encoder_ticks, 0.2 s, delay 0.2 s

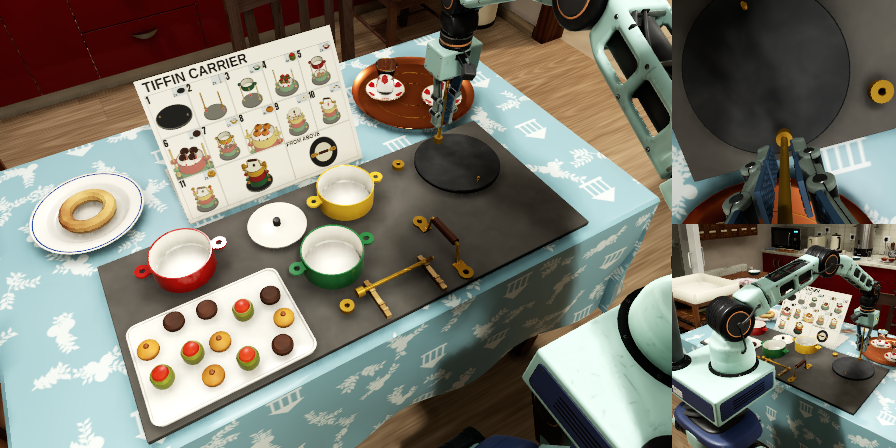R joints 14 66 5 55 -6 59 -9, 681 -130 99, 1 0 -100, 0 100 0, 17. Torso joints 391. Base. Camera -50 495 829, 58 -28 -76, -46 -89 -2
2205,2793,2109,2673,1984,2722,1947,17,391,0,0,2048

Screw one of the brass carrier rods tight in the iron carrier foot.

2253,2803,2219,2672,1866,2731,1409,17,391,0,0,2048
